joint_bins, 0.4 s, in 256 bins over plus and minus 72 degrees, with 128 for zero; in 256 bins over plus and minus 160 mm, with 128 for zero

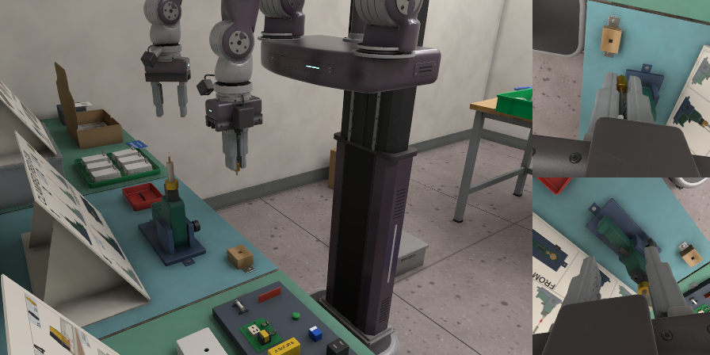R joints -10 24 32 99 0 24 133, 418 -128 298, 0 0 -100, -83 56 0, 46. L joints -6 26 37 99 -1 17 97, 399 153 257, 0 1 -100, 100 0 0, 11. Torso joints 876. Base. Camera 758 818 553, -50 -77 -40, -84 54 0

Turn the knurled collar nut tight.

152 115 132 143 128 121 104 124 103 138 123 116 127 135 154 0 128 128 128 128
